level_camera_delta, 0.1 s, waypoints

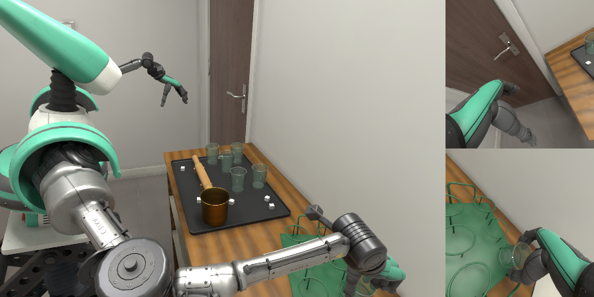R 297 498 376, 0 100 -1, 86 1 50, 53, tips 15 12 124, 24 81 125, 6 79 124, -10 43 56, -22 42 51. L -220 365 1234, 0 100 0, -85 0 -53, 96, tips 15 12 123, 21 -104 125, 4 -107 126, -13 -107 122, -28 -103 103. Base. Camera 1387, 1 44 90, 100 -2 0

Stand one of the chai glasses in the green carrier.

R500500500500500500503t500498500i500502500m500502500r500500500l500500500 L500500499500500500500t500499500i500498500m500500500r500501500l500498499 B500500500
